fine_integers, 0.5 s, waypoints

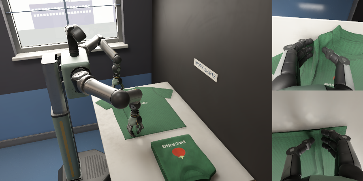R 376 -320 818, -1 -1 -100, -100 0 1, 18, tips 0 -18 143, 23 18 146, 0 18 146, -23 19 146. L 378 283 818, -1 0 -100, 100 -1 -1, 24, tips 0 21 144, 23 -22 146, 0 -21 146, -23 -21 146. Base. Camera 61 -1543 1874, 23 84 -49, 96 -27 -2
37614,-32040,81807,22172,-22135,-7,1820,0,-1766,14307,2303,1833,14558,0,1825,14556,-2303,1870,14552,37772,28263,81783,-22319,-22006,69,2395,0,2107,14373,2303,-2168,14616,0,-2058,14558,-2303,-2077,14552,0,0,0

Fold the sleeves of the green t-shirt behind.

37705,-32052,81639,22178,-22146,34,3879,0,-2993,14497,2303,2707,14681,0,2701,14680,-2303,2812,14686,37881,28250,81523,-22308,-22033,7,3805,0,2930,14511,2303,-2572,14616,0,-2778,14675,-2303,-2698,14669,4,3,4
